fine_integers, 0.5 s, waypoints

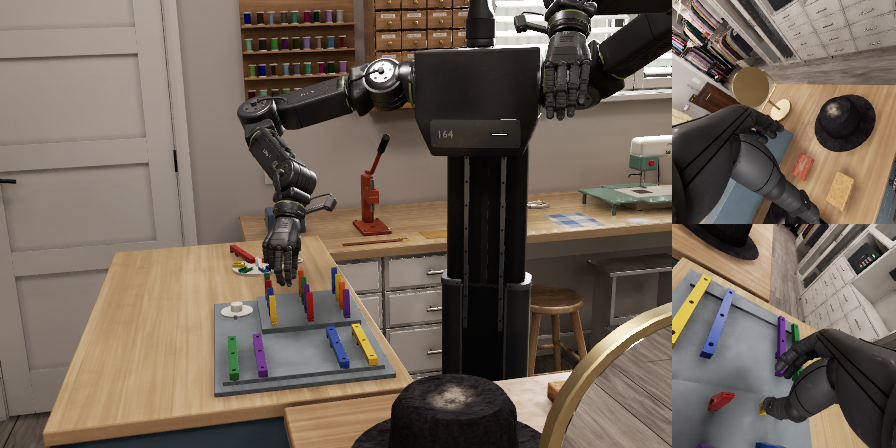R 456 -311 119, 0 0 -100, 100 7 0, 30, tips 13 18 105, 20 61 106, 5 61 105, -8 34 56, -18 33 50. L 538 183 453, 0 0 -100, -100 0 0, 81, tips 13 10 103, 18 -89 104, 3 -90 105, -11 -90 102, -24 -88 86. Base. Camera 1670 229 557, -91 -33 -24, -33 94 -4
45634,-31134,11908,21372,22984,11,3045,1294,1777,10467,1961,6101,10559,536,6063,10527,-840,3384,5565,-1800,3283,5031,53767,18295,45323,22215,-22211,-23,8060,1264,1035,10330,1773,-8904,10425,333,-8953,10525,-1054,-9011,10210,-2366,-8787,8574,0,0,0

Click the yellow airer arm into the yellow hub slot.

50028,-20560,9119,27193,15816,118,3099,1307,1766,10468,1957,6089,10558,533,6045,10521,-842,3388,5568,-1734,3254,4994,53803,18402,45293,22216,-22213,-32,8060,1263,1035,10330,1774,-8904,10425,333,-8953,10525,-1054,-9011,10210,-2366,-8787,8574,2,7,5
